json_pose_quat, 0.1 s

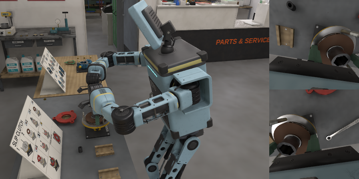R 440 -133 100, 0 3 -100, 1 -100 -3, 0. L 441 13 100, 0 -3 -100, 2 -100 3, 0. Base. Camera 514 1128 855, -22 -87 -44, -97 24 2
{"right": {"position": [0.440, -0.133, 0.100], "rotation": [0.013, -1.000, -0.004, 0.001], "gripper": 0.000}, "left": {"position": [0.441, 0.013, 0.100], "rotation": [0.015, 1.000, 0.009, 0.001], "gripper": 0.000}, "base": [0.000, 0.000, 0.000]}

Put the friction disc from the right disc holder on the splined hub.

{"right": {"position": [0.441, -0.126, 0.098], "rotation": [0.025, -1.000, -0.007, 0.000]}, "left": {"position": [0.441, 0.005, 0.097], "rotation": [0.028, 1.000, 0.005, 0.002]}}
